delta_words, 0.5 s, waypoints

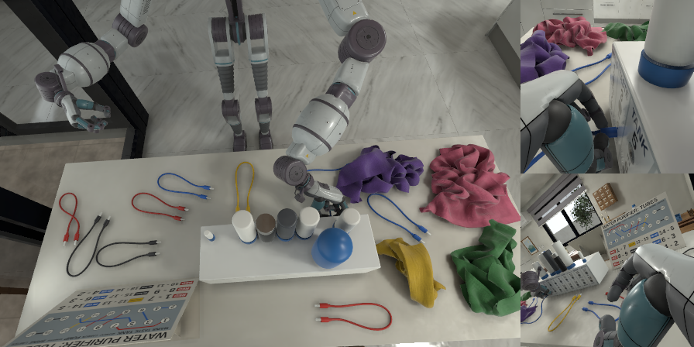R -593 786 603, 90 43 -2, 6 -17 -98, 12, tips 24 35 133, 26 81 135, 8 54 93. L 192 935 260, 10 84 -53, -98 -1 -21, 0, tips 20 -50 132, 26 -78 135, 9 -56 79. Base. Camera 970, -5 90 43, 100 5 0

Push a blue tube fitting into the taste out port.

R near 2 tipaway 0t500499500i500500500m500500500 L right 2 up 6 away 4 cw 2t500501500i500499500m500500499 B500500500
